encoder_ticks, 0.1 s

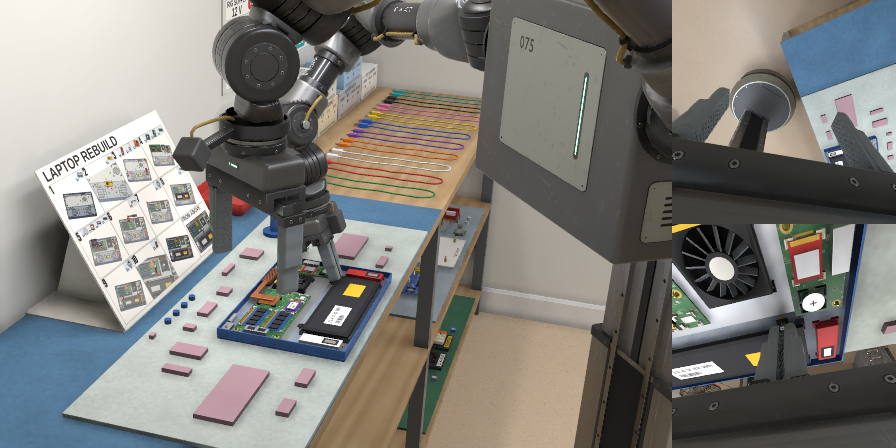R joints 70 79 -119 105 -55 2 -33, 224 -503 42, -28 20 -94, -57 -82 0, 4. L joints 132 6 -138 100 -42 35 -159, 531 123 371, 0 0 -100, 34 -94 0, 110. Torso joints 844. Base. Camera 742 981 766, -31 -88 -37, -95 31 4
2848,2948,698,3248,1426,2067,1675,4,3554,2118,478,3188,1568,2445,236,110,844,0,0,2048

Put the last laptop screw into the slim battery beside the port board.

2844,2945,697,3244,1431,2067,1675,0,3554,2118,478,3188,1568,2445,236,110,844,0,0,2048
